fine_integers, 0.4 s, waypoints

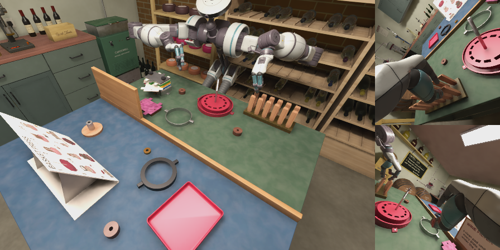R 654 107 194, 38 60 -70, 39 59 71, 24, tips 21 27 153, 22 89 154, 8 54 93. L 531 555 148, 3 29 -96, -99 -12 -7, 8, tips 21 -38 153, 24 -78 154, 8 -54 93. Base. Camera 1450 778 660, -58 -45 -67, -62 79 1
65398,10709,19437,7766,26042,10856,2389,2116,2712,15346,2213,8852,15432,845,5431,9295,53060,55456,14788,-21713,19103,2411,792,2144,-3769,15305,2359,-7775,15448,848,-5428,9281,0,0,0

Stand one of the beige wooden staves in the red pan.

65407,10728,19428,7765,26044,10855,2344,2150,2690,15321,2209,8880,15451,839,5429,9326,53134,55501,11661,-21707,19096,2395,123,2145,-4269,15305,2359,-7475,15448,918,-5429,9300,-6,-10,0
